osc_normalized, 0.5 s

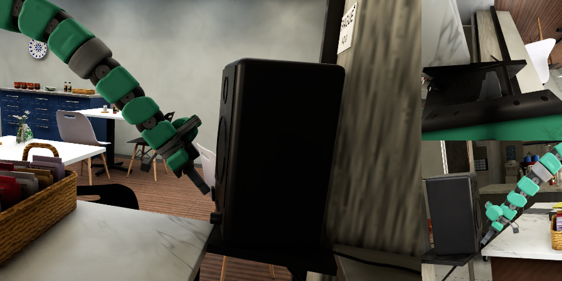R 806 247 52, 63 19 -76, -29 96 0, 0. Camera 963 -470 310, -20 96 -18, 97 22 7

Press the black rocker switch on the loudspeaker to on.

[0.038, 0.017, 0.005, 0.000, 0.000, 0.000, 1.00]
